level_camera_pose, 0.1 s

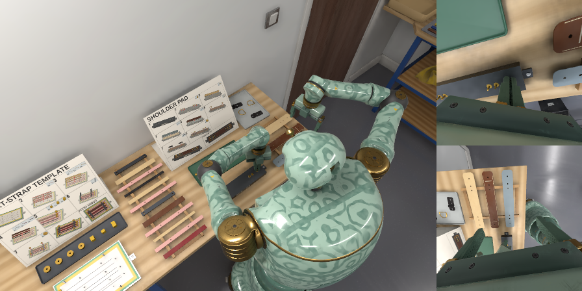R 341 1032 794, 0 100 0, 74 0 -67, 110. L 149 1242 689, 2 98 -18, 99 0 13, 2. Base. Camera 1277, -2 84 55, 100 3 0
R585758449500600500574500433110 L537811422502598482599500513002 B500500500

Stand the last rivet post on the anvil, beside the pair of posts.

L537811423502598482599500513014
